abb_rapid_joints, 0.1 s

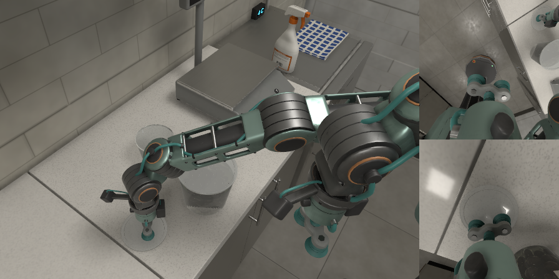R joints 96 -1 -17 43 -27 -50 21, 712 -266 21, 1 -1 -100, 0 -100 1, 0. L joints 147 -2 61 90 57 -56 5, 458 -26 373, 0 0 -100, 0 -100 0, 40. Torso joints 741. Camera 668 195 830, -15 -67 -73, -99 16 5
T_ROB_R: MoveAbsJ [96.4,-1.4,-16.9,42.7,-26.6,-50.2,20.9], vmax, fine, tool0;
T_ROB_R: g_MoveTo 0.0;
T_ROB_L: MoveAbsJ [146.6,-2.4,60.9,90.5,56.7,-56.3,5.1], vmax, fine, tool0;
T_ROB_L: g_MoveTo 40.0;
Set_torso [741.4];

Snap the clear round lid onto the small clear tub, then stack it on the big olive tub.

T_ROB_R: MoveAbsJ [94.3,-0.5,-16.1,39.2,-26.1,-51.8,20.7], vmax, fine, tool0;
T_ROB_L: MoveAbsJ [146.6,-2.5,60.8,90.3,56.7,-56.3,5.0], vmax, fine, tool0;
